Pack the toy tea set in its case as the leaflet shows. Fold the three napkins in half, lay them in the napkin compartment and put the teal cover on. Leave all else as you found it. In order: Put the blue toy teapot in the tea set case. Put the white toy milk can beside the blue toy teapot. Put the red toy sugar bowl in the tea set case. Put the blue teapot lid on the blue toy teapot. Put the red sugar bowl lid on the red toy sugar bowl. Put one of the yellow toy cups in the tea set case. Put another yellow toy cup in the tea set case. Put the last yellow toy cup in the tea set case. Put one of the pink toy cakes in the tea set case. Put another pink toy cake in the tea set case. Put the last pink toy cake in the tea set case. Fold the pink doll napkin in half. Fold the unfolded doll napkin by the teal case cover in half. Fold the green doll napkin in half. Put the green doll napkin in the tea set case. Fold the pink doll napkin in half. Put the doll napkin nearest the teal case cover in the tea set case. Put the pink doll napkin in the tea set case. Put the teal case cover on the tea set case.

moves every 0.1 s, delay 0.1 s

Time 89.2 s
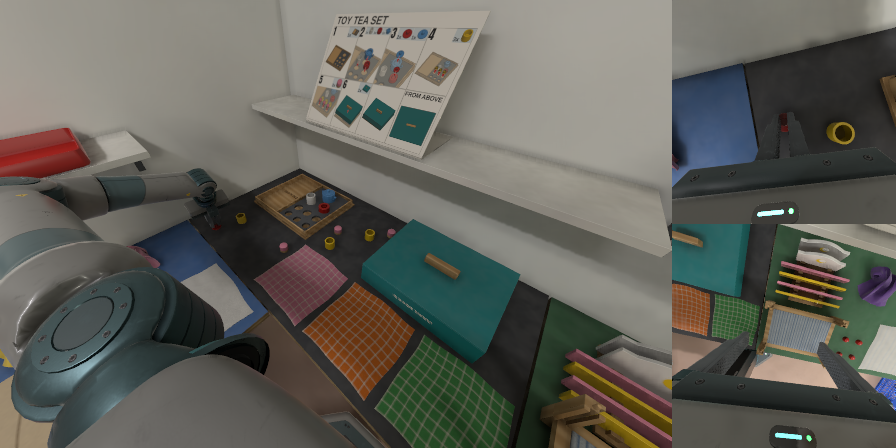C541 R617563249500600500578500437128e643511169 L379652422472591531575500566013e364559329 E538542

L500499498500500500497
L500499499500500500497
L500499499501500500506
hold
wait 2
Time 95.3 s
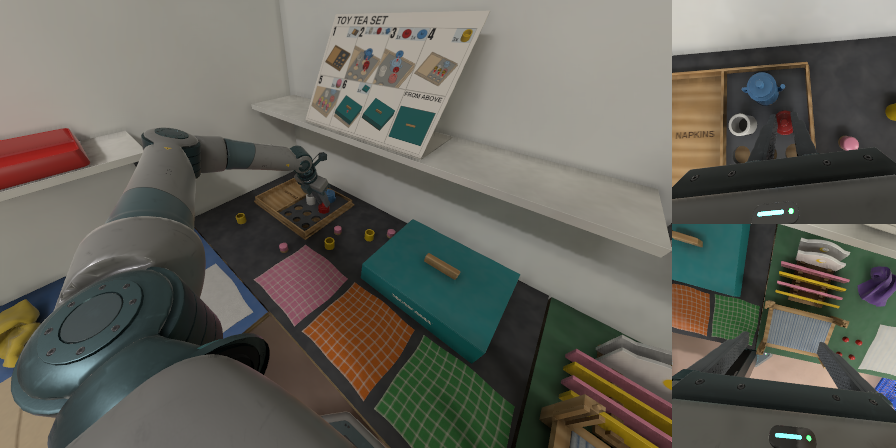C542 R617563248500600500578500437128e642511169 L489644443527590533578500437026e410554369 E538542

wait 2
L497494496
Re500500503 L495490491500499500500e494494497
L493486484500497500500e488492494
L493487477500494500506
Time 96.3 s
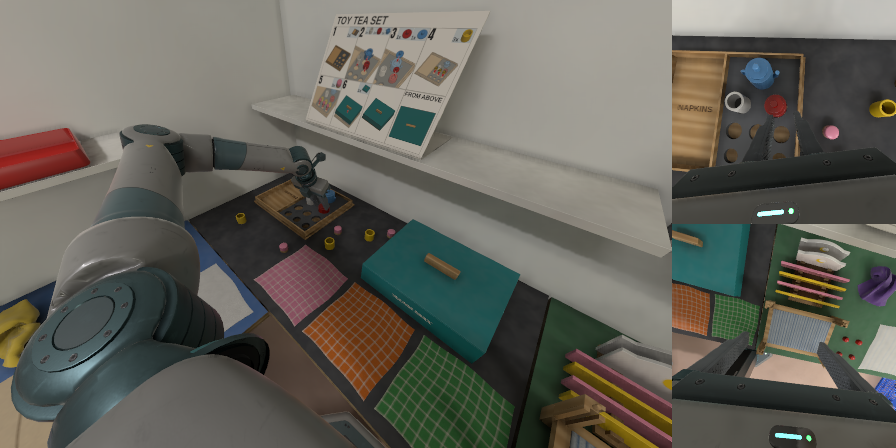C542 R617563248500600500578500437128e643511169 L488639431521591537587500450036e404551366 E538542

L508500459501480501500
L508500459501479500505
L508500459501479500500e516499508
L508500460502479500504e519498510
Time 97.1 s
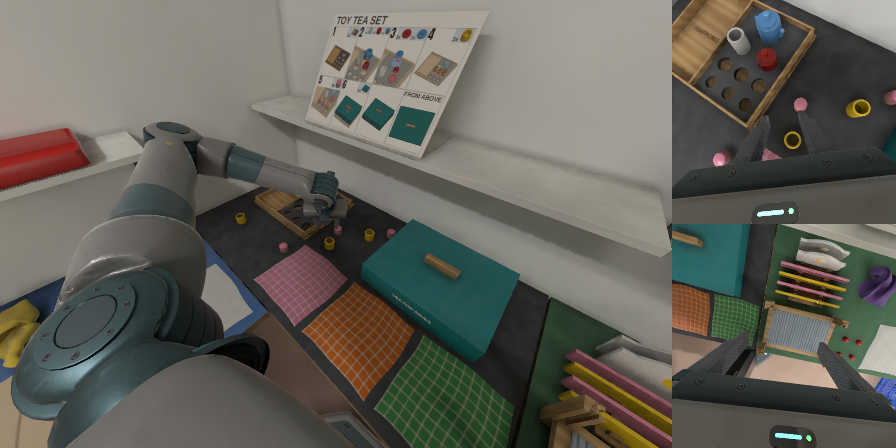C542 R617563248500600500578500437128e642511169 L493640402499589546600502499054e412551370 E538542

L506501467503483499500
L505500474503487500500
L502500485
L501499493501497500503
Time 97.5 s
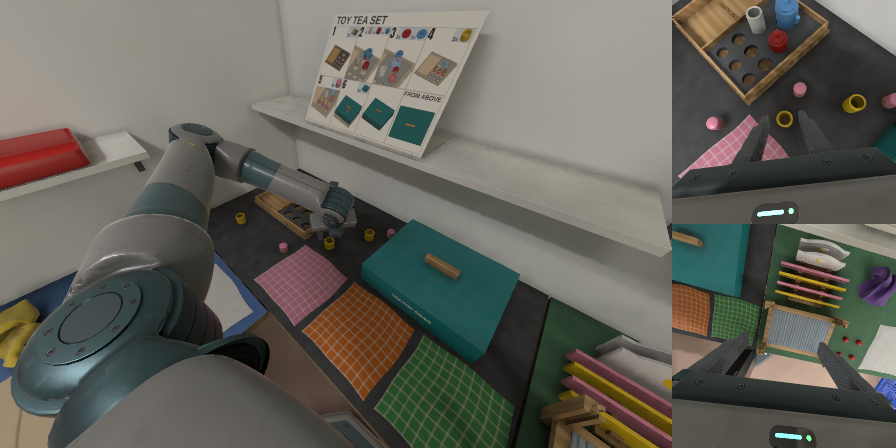C542 R617563249500600500578500437128e642511169 L495640391491587549598500518054e422553373 E538542

hold
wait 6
L499500499
hold
hold
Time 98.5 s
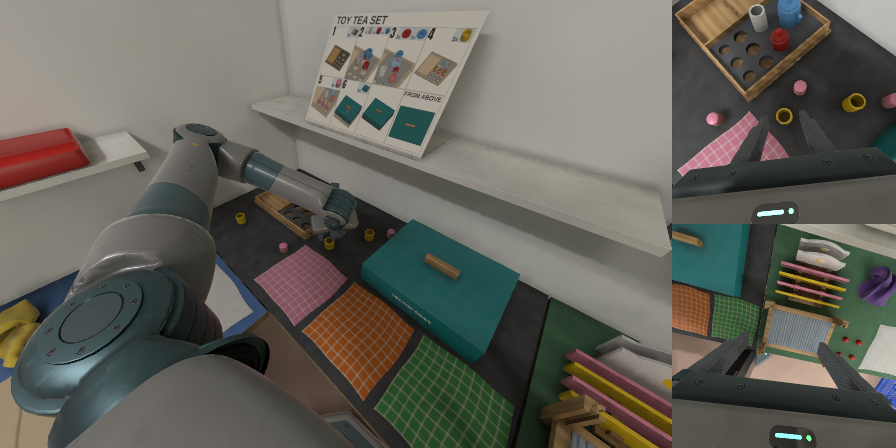C542 R617563248500600500578500437128e642511169 L495640390490586549598500520057e423554374 E538542

hold
L499505501500500500497
L498512503
L498521506500500500496
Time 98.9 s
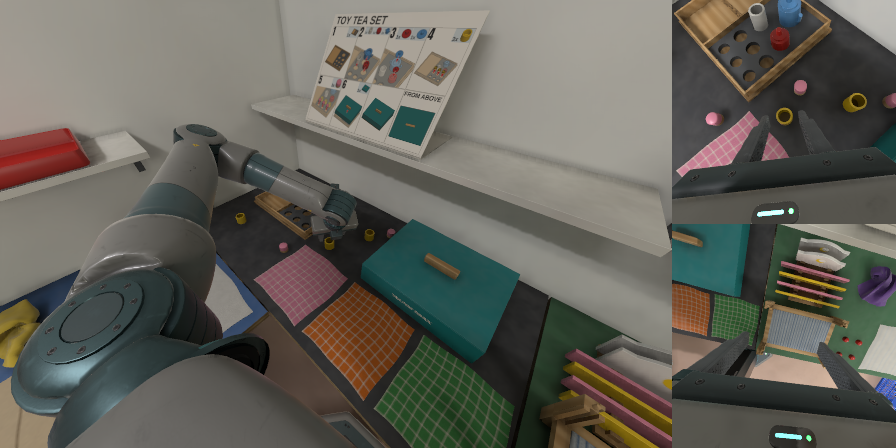C541 R617563249500600500578500437128e642511169 L495641390490586549598500520054e423554374 E538542

L497526508499500500494e504509501
L498525508
L498519506500501500500
L499511502
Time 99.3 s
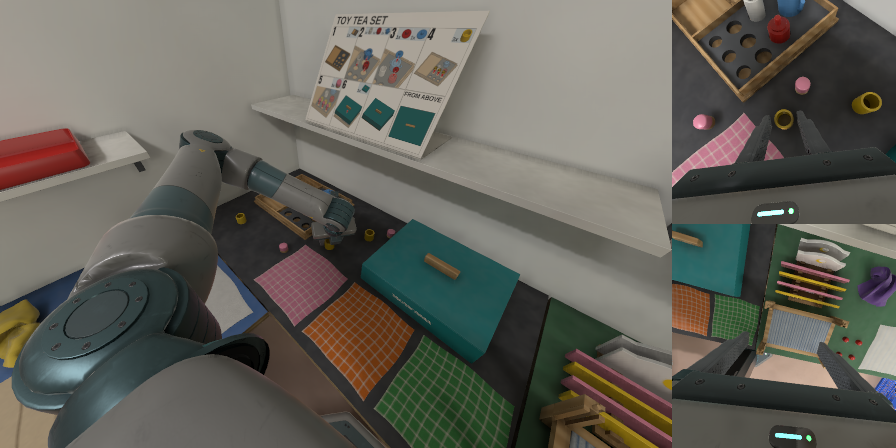C542 R617563248500600500578500437128e642511169 L495650393490587548598500520048e424557374 E538542

hold
L499500499
hold
hold
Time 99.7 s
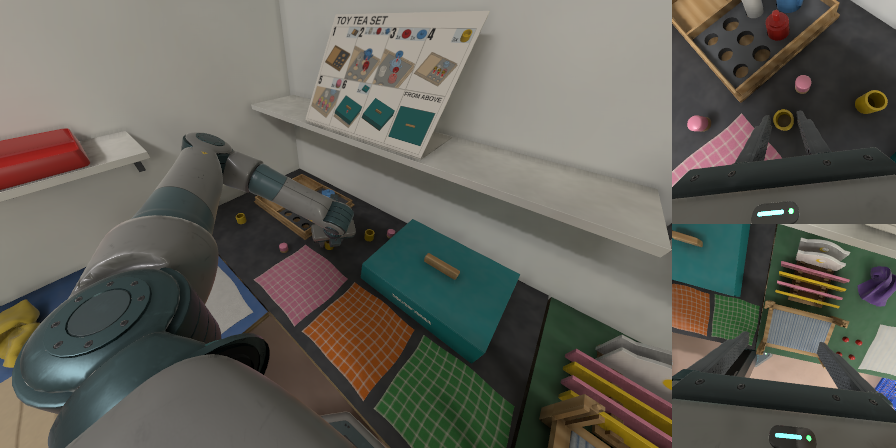C542 R617563248500600500578500437128e642511169 L494652394490587549598500519048e425559374 E538542

L499499500500500500492
hold
hold
L500499499
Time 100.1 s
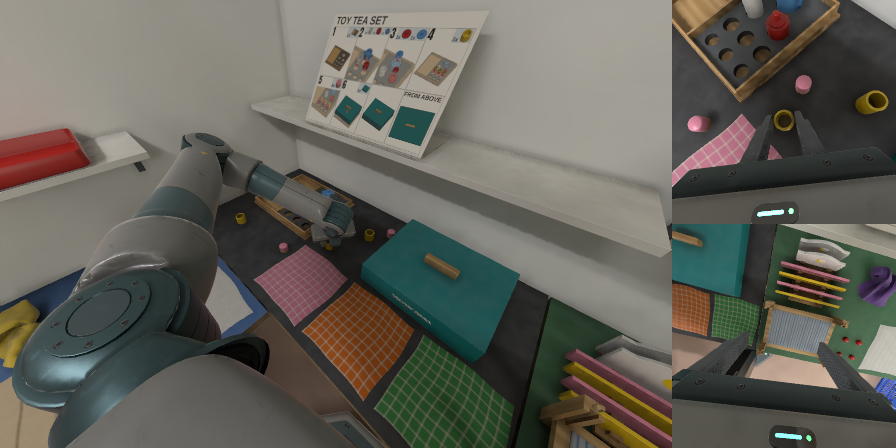C542 R617563248500600500578500437128e642511169 L494652394490587549598500519040e424559374 E538542

L500499499500500500495
hold
hold
L499499499500500500496
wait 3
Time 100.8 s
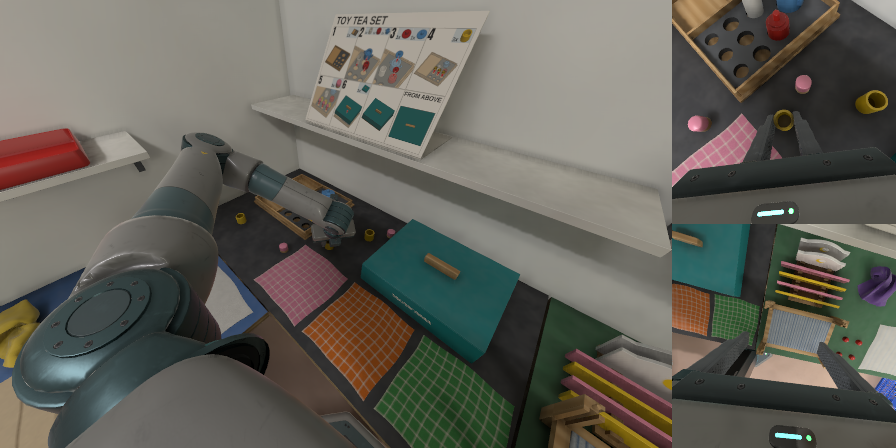C542 R617563248500600500578500437128e642511169 L494652394490587549598500519034e424559374 E538542

L500493500
L500485500
L500474499
L499468501500499500500
L493472515500497500500e491486498
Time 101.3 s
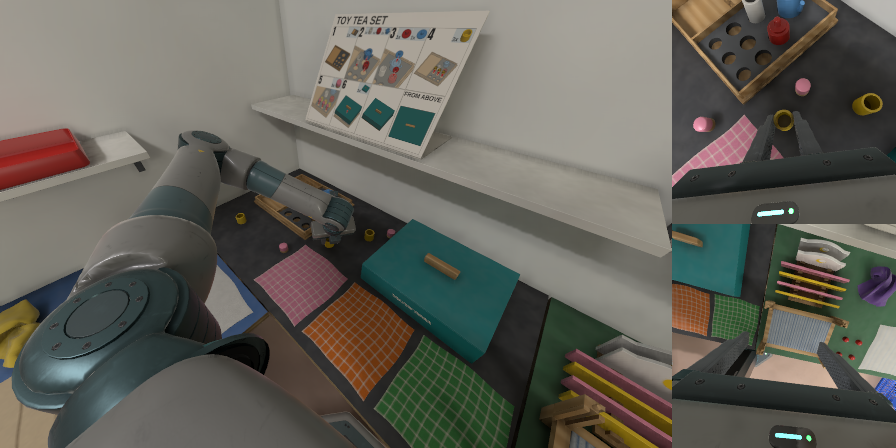C542 R617563248500600500578500437128e642511169 L494648394490587549598500519034e423557373 E538542

L487480530500494500500e488489496
L481489543501492500500e487492496
L479493547501492499500e490496496
L478497549501492500500e491497497
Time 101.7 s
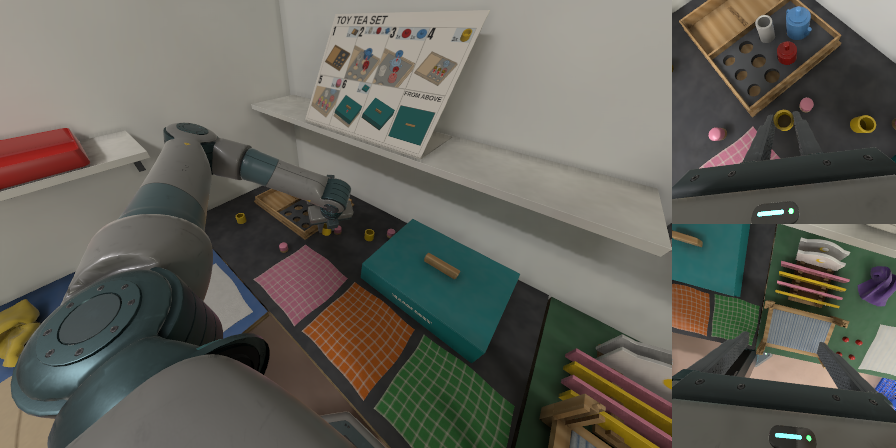C541 R617563249500600500578500437128e642511169 L491640403488587548597500525034e419553372 E538542

L478501549501493500500e494499498
L479504547501494500500
L481507542501495500500
L487510529
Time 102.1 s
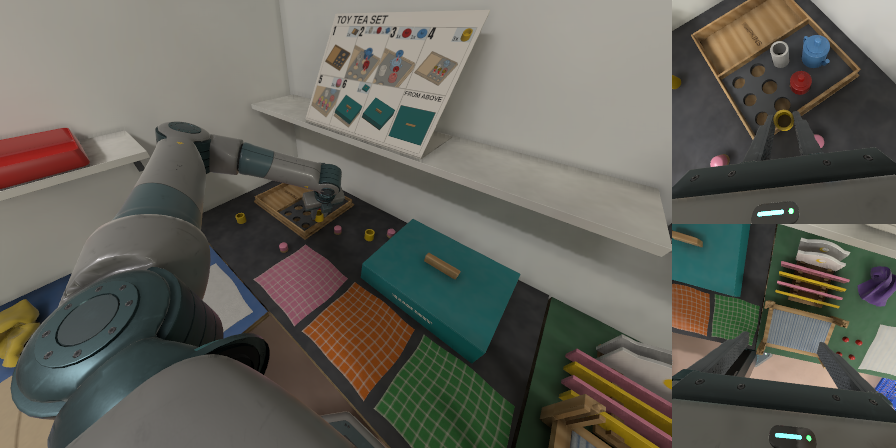C542 R617563248500600500578500437128e642511169 L483640421483587547594500534034e417552371 E538542

L493512516
L497509505501500500500
hold
hold
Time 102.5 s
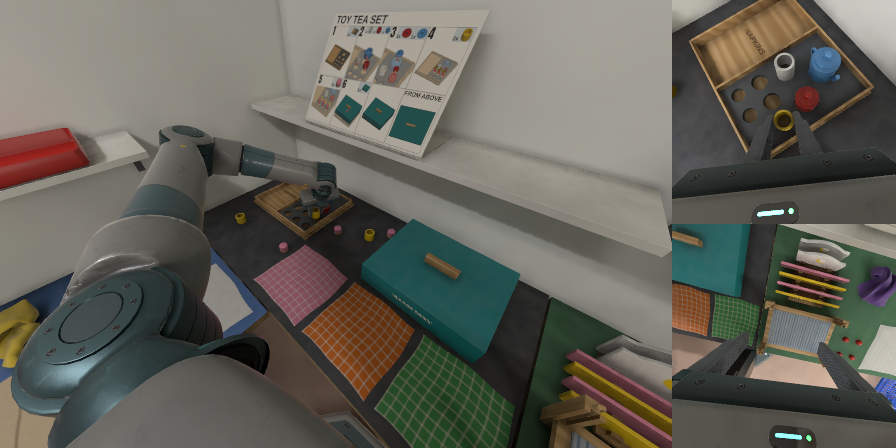C542 R617563248500600500578500437128e642511169 L480644429482587547593500536034e417554371 E538542

hold
L500499499
hold
L500500499
L500500499
L500501499
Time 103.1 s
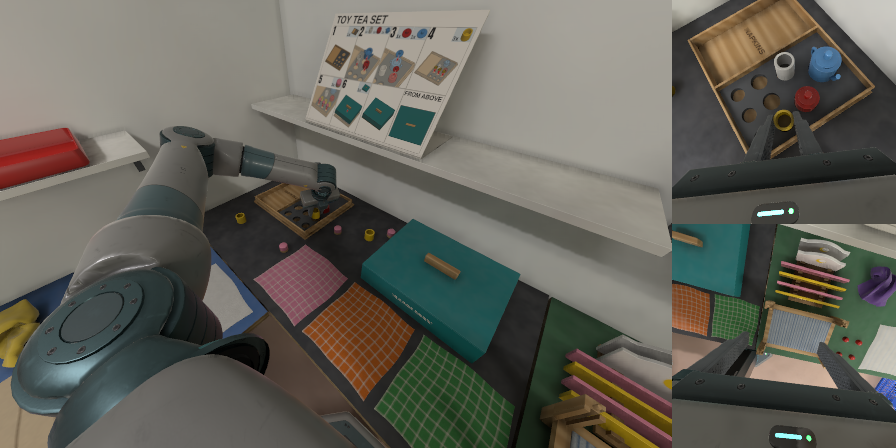C542 R617563248500600500578500437128e642511169 L480645429482586547593500536034e417554372 E538542

L500502499
L500505499
L500506499
L500507499
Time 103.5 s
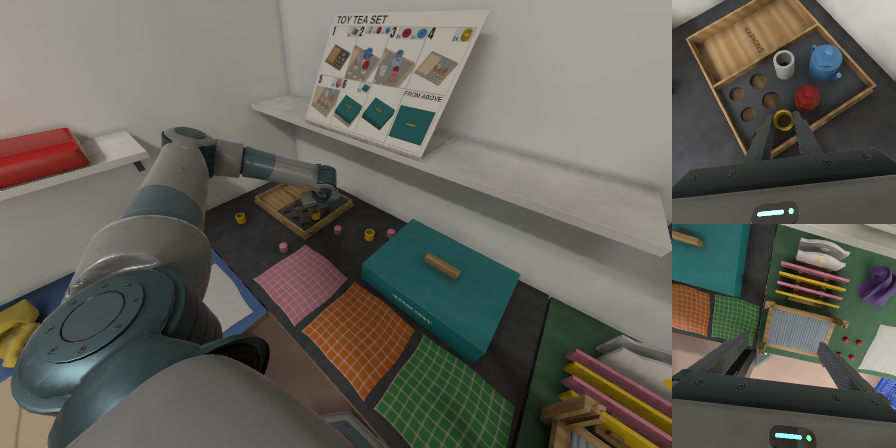C542 R617563248500600500578500437128e642511169 L480646429482586547593500536034e418555372 E538542

L500506499
L499505500
L499504500
hold
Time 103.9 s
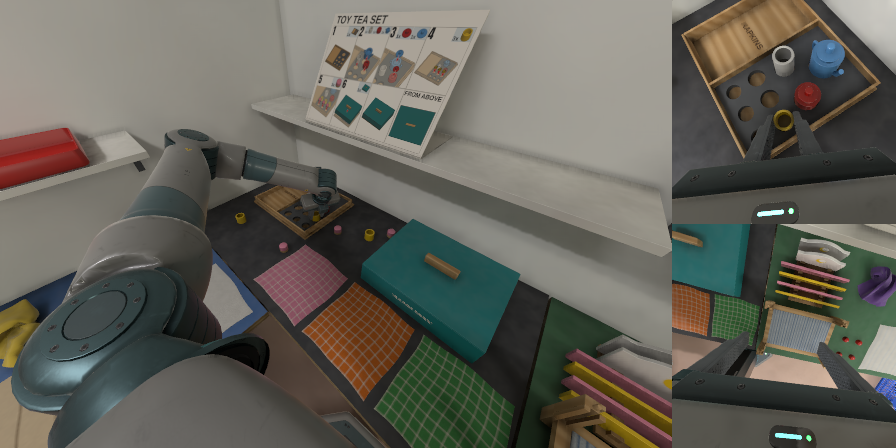C542 R617563248500600500578500437128e642511169 L480649429482586547593500536034e418556372 E538542

hold
hold
L500499499500500500510
L500499499500500500508
hold
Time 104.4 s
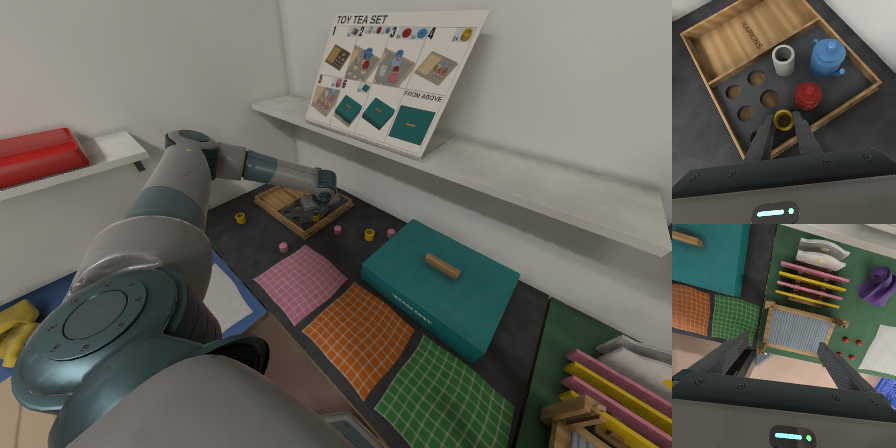C542 R617563248500600500578500437128e642511169 L480649429482586547593500536034e419556372 E538542

hold
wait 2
L500494497
L501487495
L502479493
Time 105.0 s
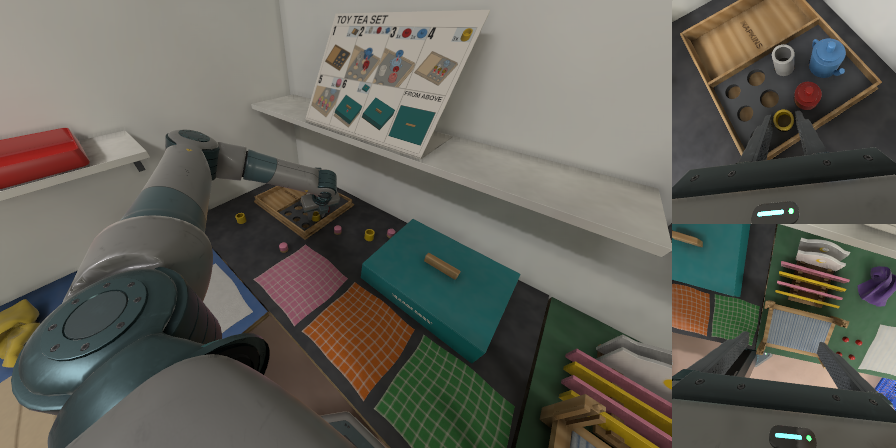C542 R617563248500600500578500437128e642511169 L480649429482586547593500536042e419556372 E538542

L504475491500501500500e498489500
L514480487499506500500e502490500
L525488484497512500503e506492502
L534496481497517500500e511496504
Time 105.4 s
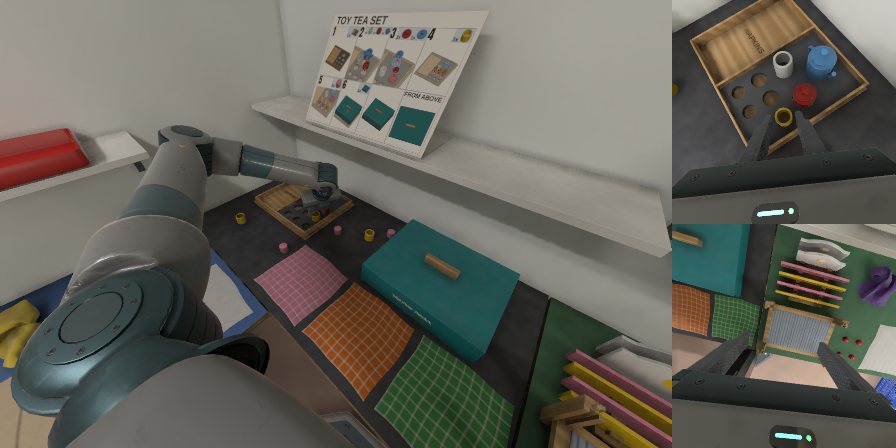C542 R617563248500600500578500437128e642511169 L482642426483587547594500534042e417554371 E538542

L537498481497519500504
L537498481498520499500
L537498481498520499500
L537499481499520499500
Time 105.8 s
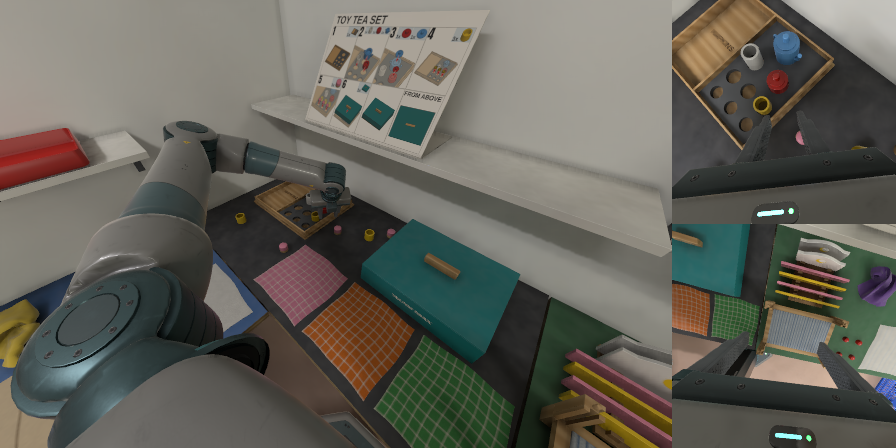C542 R617563248500600500578500437128e642511169 L495641419494588547599501512048e420552373 E538542

L538499481499520499503e516499505
L537499481500520499500e514498504
L537499481500520499500e516499505
L536500480501520499500e516499504
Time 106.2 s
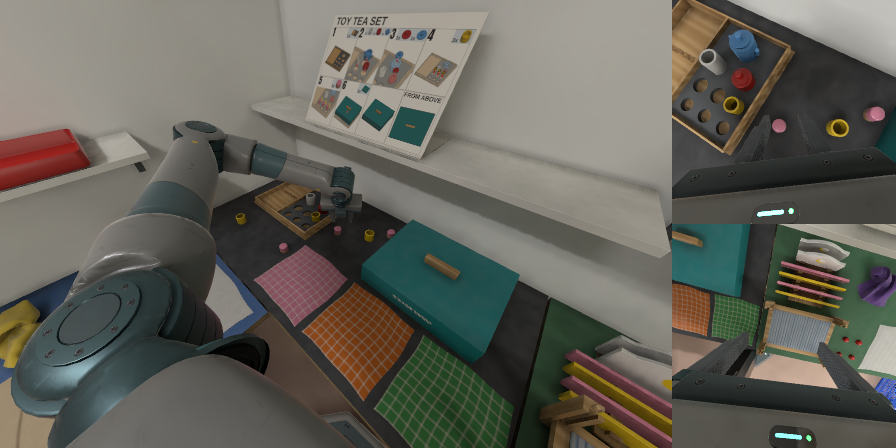C542 R617563248500600500578500437128e642511169 L509641412506589546599500487051e425552374 E538542

L538498481501520499504e516500505
L537500481502520499500e517500504
L536499482502519499500
L530499484502516499500
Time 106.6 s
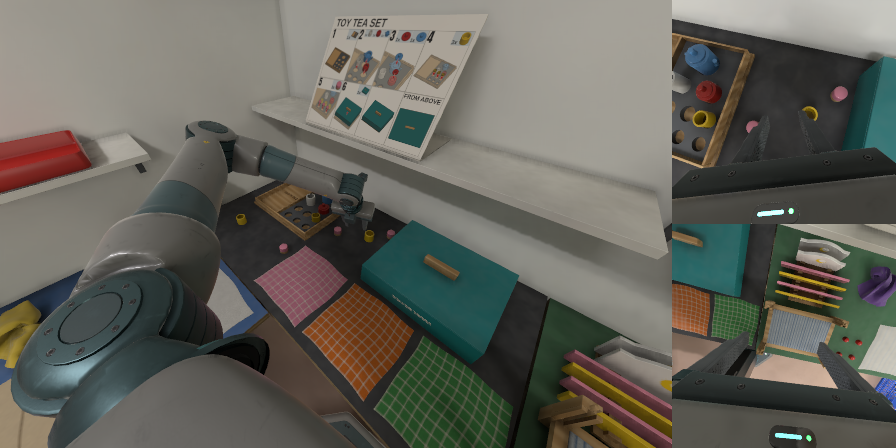C542 R617564248500600500578500437128e642512169 L522642406518588544593500463055e430553375 E538542

L523498487502513499500
L513499492
hold
L501499499
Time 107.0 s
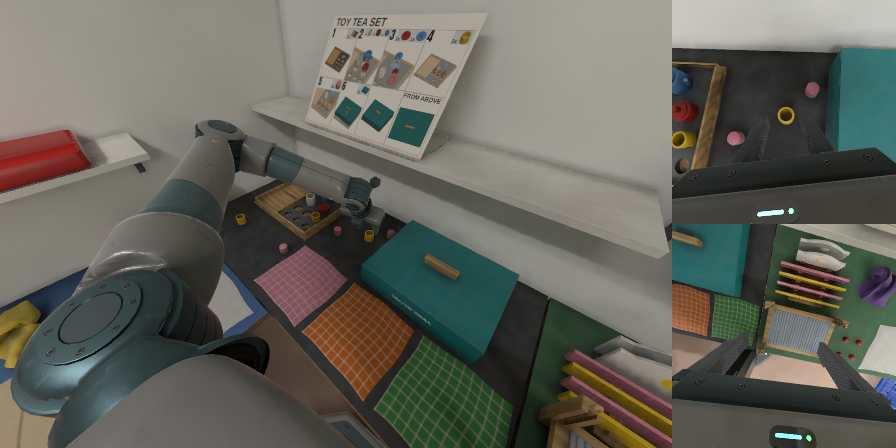C542 R617564248500600500578500437128e642511169 L531642401526587542585500448055e434553376 E538542

hold
hold
L500504501
L501510503500500500495
L502519506
